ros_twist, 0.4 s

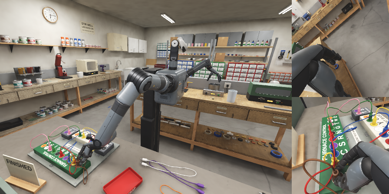R -224 -658 67, -13 -66 -74, -90 40 -20, 0, tips 14 34 123, 24 57 125, 6 45 63, -14 43 57. L 333 637 358, 0 0 -100, -100 0 0, 96, tips 17 13 122, 29 -106 123, 6 -107 125, -18 -107 121. Base. Camera 351 -993 634, -44 84 -32, 88 47 2

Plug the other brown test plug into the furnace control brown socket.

right_twist: {linear: {x: -0.002, y: 0.000, z: 0.009}, angular: {x: 0.00, y: 0.00, z: 0.00}}
right_gripper: {position: 0.000}
right_thumb: {thumb_x: 0.000, thumb_y: 0.000, thumb_z: 0.000}
right_index: {index_x: 0.000, index_y: 0.000, index_z: 0.000}
right_middle: {middle_x: 0.000, middle_y: 0.000, middle_z: 0.000}
right_ring: {ring_x: 0.000, ring_y: 0.000, ring_z: 0.000}
left_twist: {linear: {x: 0.000, y: 0.000, z: 0.000}, angular: {x: 0.00, y: 0.00, z: 0.00}}
left_gripper: {position: 0.096}
left_thumb: {thumb_x: 0.000, thumb_y: 0.000, thumb_z: 0.000}
left_index: {index_x: 0.000, index_y: 0.000, index_z: 0.000}
left_middle: {middle_x: 0.000, middle_y: 0.000, middle_z: 0.000}
left_ring: {ring_x: 0.000, ring_y: 0.000, ring_z: 0.000}
cmd_vel: {linear: {x: 0.000, y: 0.000}, angular: {z: 0.000}}
